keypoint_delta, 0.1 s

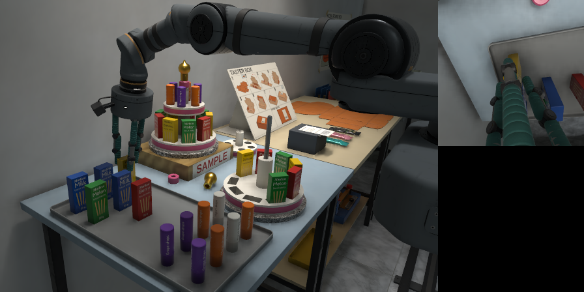R -229 363 849, -13 99 8, 99 14 -6, 39. Base. Camera 447, 1 34 94, 100 -4 0

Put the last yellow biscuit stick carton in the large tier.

R500500500516502499484497501 B500500500
